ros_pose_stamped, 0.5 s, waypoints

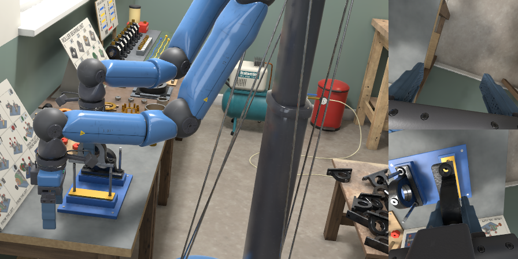R 465 161 174, 0 0 -100, 17 99 0, 27. L 532 398 130, 0 0 -100, 0 100 0, 94. Base. Camera 354 1441 832, -12 -90 -41, -99 9 9
right_pose: {position: {x: 0.4654, y: 0.1613, z: 0.1739}, orientation: {x: -0.085, y: -0.996, z: 0.001, w: 0.002}}
right_gripper: {position: 0.0274}
left_pose: {position: {x: 0.5317, y: 0.3982, z: 0.1300}, orientation: {x: 0.000, y: -1.000, z: 0.000, w: 0.001}}
left_gripper: {position: 0.0940}
base: {forward: 0.0000, left: 0.0000, turn_left: 0.000}

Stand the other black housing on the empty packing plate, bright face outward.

right_pose: {position: {x: 0.4649, y: 0.1616, z: 0.1644}, orientation: {x: -0.085, y: -0.996, z: 0.001, w: 0.002}}
right_gripper: {position: 0.0014}
left_pose: {position: {x: 0.5311, y: 0.3980, z: 0.1304}, orientation: {x: 0.000, y: -1.000, z: 0.000, w: 0.000}}
base: {forward: -0.0002, left: -0.0001, turn_left: 0.000}
